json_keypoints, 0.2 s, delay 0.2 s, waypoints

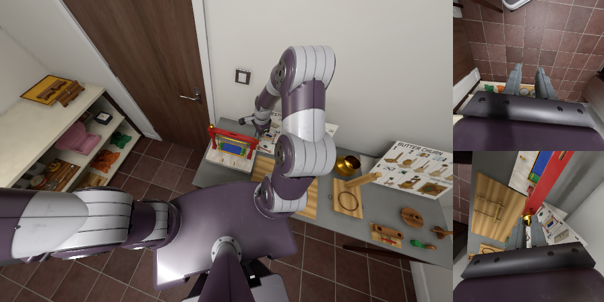R 388 -260 332, -1 -6 -100, 99 13 -2, 15. L 83 466 412, 0 1 -100, -82 57 0, 30. Base. Camera 4 -12 981, 45 -10 -89, -21 -98 0
{"right": {"points": [389.4, -252.1, 451.7, 370.8, -261.8, 332.3, 405.1, -257.2, 331.6]}, "left": {"points": [82.9, 465.6, 531.8, 62.4, 480.5, 411.9, 103.2, 452.2, 411.7]}, "base": [0.0, 0.0, 0.000]}

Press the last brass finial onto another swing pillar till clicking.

{"right": {"points": [388.4, -252.6, 446.8, 377.4, -261.3, 327.1, 397.5, -258.6, 326.8]}, "left": {"points": [82.8, 464.0, 532.2, 62.5, 480.0, 412.4, 103.3, 451.5, 412.0]}, "base": [0.1, -0.1, 0.000]}
